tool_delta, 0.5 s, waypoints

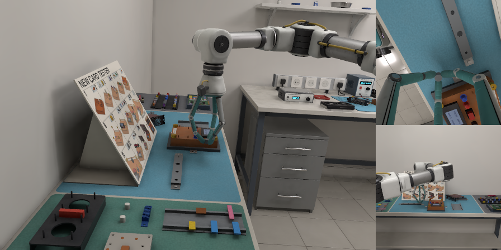R 79 332 893, 0 100 1, -58 -1 81, 11, tips 0 -12 199, 11 6 199, -10 6 199. Base. Camera 398, 2 31 95, 100 -6 0

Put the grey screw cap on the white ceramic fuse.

R439623486499499456489t500505498i492496497m508495497 B500500500
